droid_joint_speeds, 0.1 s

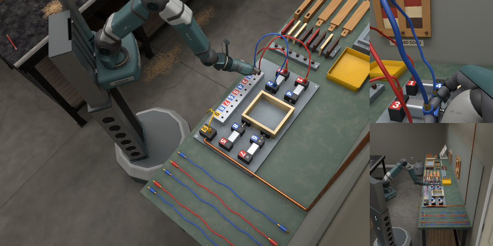R joints 20 45 115 -40 53, 653 -180 946, 64 28 -72, 49 -86 11, 3, tips 17 33 106, 18 58 109, 6 45 62. Torso joints 694. Base. Camera 326 -1014 2100, -3 50 -87, 96 -22 -16

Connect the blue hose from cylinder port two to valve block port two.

[0.01, 0.24, -0.09, -0.18, 0.25, 1.00, 0.000, 0.000, 0.000, 0.000, 0.000, 0.000, 0.000, 0.000, 0.000, 0.000, 0.000, 0.000, 0.00]
